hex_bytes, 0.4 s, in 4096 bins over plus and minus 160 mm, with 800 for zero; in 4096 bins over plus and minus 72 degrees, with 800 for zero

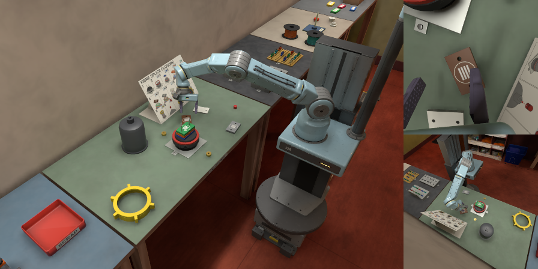R -96 964 1288, -4 90 -43, -100 0 9, 64. Camera 1040, 0 66 75, 100 0 0

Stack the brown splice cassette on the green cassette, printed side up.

69889480B86477E7341BC
